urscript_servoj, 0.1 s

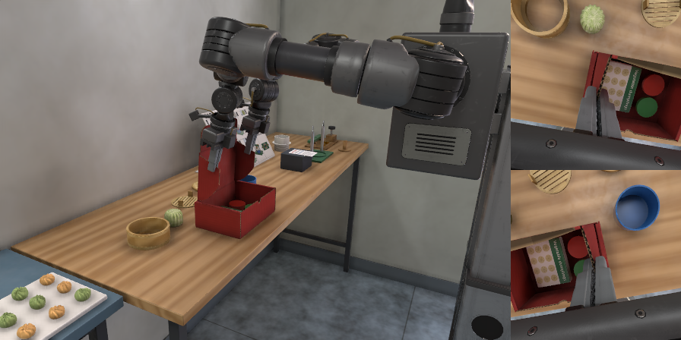R joints 98 14 -105 84 -73 -5 -20, 623 -118 207, 25 0 -97, 0 -100 -1, 2. L joints 99 10 -109 82 -70 -2 -18, 622 97 206, 24 0 -97, -1 -100 0, 2. Torso joints 852. Base. Camera 8 998 549, 44 -84 -31, -88 -47 2
servoj([1.7021, 0.2410, -1.8293, 1.4579, -1.2677, -0.0828, -0.3498]) # right
rq_move(250) # right
servoj([1.7328, 0.1741, -1.8952, 1.4285, -1.2241, -0.0365, -0.3176]) # left
rq_move(250) # left
set_torso([0.852])
set_base([0.000, 0.000, 0.0000])

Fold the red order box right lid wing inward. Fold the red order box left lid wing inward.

servoj([1.7199, 0.2477, -1.9087, 1.6814, -1.2144, -0.2959, -0.0609]) # right
rq_move(246) # right
servoj([1.7158, 0.1962, -1.9010, 1.6446, -1.2262, -0.2819, -0.0557]) # left
rq_move(246) # left
set_torso([0.850])
set_base([0.000, 0.000, 0.0001])
